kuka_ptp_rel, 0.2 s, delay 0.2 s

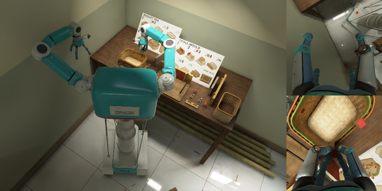R joints 97 31 -85 56 108 -85 75, 573 -114 167, -5 6 -100, 85 -52 -8, 16, tips 0 -14 122, 10 0 122, 0 15 122, -13 0 123. L joints -28 129 48 111 -53 87 -63, 350 361 314, 0 0 -100, -18 -98 0, 126, tips 0 73 123, 73 0 123, 0 -73 123, -73 0 123. Torso joints 419. Base. Camera -894 -59 1461, 60 -4 -80, 1 -100 6

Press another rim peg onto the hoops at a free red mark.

R: PTP_REL {A1 0.38, A2 -1.31, A3 -0.91, A4 -0.96, A5 -0.98, A6 -0.56, A7 -0.07}
R: GRIP(0.6)
R: SET_middle({middle_x 0.0, middle_y 0.0, middle_z -1.0})
L: PTP_REL {A1 -0.01, A2 -0.03, A3 -0.02, A4 -0.02, A5 -0.02, A6 0.00, A7 -0.05}
